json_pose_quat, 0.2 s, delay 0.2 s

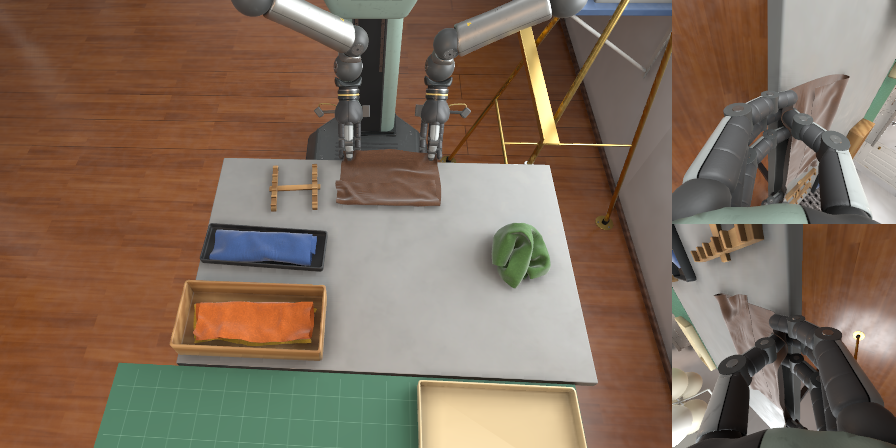R 522 -44 801, 65 4 -76, -76 -1 -65, 0, tips 0 -7 146, 23 -5 143, 0 9 148, -23 -6 144. L 518 184 803, 65 -3 -76, 76 -1 65, 0, tips 0 7 145, 23 4 143, 0 -9 148, -23 4 144. Base. Camera 1445 10 1870, -54 -6 -84, -6 100 -4
{"right": {"position": [0.522, -0.044, 0.801], "rotation": [0.254, -0.671, 0.657, -0.232], "gripper": 0.000, "thumb": [0.000, -0.007, 0.146], "index": [0.023, -0.005, 0.143], "middle": [0.000, 0.009, 0.148], "ring": [-0.023, -0.006, 0.144]}, "left": {"position": [0.518, 0.184, 0.803], "rotation": [0.256, 0.669, 0.657, 0.236], "gripper": 0.000, "thumb": [0.000, 0.007, 0.145], "index": [0.023, 0.004, 0.143], "middle": [0.000, -0.009, 0.148], "ring": [-0.023, 0.004, 0.144]}, "base": [0.000, 0.000, 0.000]}

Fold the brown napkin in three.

{"right": {"position": [0.545, -0.044, 0.828], "rotation": [0.215, -0.683, 0.674, -0.182], "gripper": 0.001, "thumb": [0.000, 0.010, 0.136], "index": [0.023, -0.005, 0.144], "middle": [0.000, -0.006, 0.142], "ring": [-0.023, -0.009, 0.142]}, "left": {"position": [0.541, 0.184, 0.828], "rotation": [0.229, 0.687, 0.668, 0.173], "thumb": [0.000, -0.010, 0.136], "index": [0.023, 0.004, 0.142], "middle": [0.000, 0.006, 0.142], "ring": [-0.023, 0.008, 0.142]}}
